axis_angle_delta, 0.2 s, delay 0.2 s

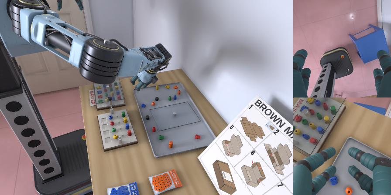R 412 -231 91, -16 48 -86, 95 30 -1, 20, tips 19 -18 131, 19 18 131, -19 19 131, -19 -19 131. L 276 478 247, 0 0 -100, 92 -38 0, 112, tips 19 66 131, 19 -66 131, -19 -66 131, -19 66 131. Base. Camera 99 -921 660, 34 68 -65, 90 -44 1

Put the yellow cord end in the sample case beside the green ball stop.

right position: 10.0 3.8 -1.1; rotation: -0.05 -0.09 -0.99 7.9; gripper: 2.0; index: 0.0 0.0 0.0; middle: 0.0 0.0 0.0; ring: 0.0 0.0 0.0
left position: 0.0 0.0 0.0
base: 0.0 0.0 0.0
